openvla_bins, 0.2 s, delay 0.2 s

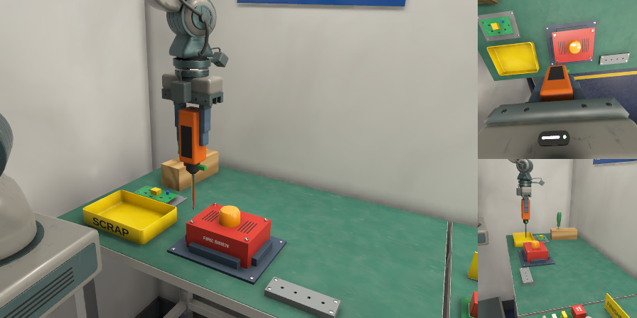R -91 -44 756, -3 93 36, 87 20 -45, 42. Base. Camera 486, 4 -94 -35

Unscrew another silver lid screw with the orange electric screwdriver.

128 128 128 128 128 128 73 128 128 128
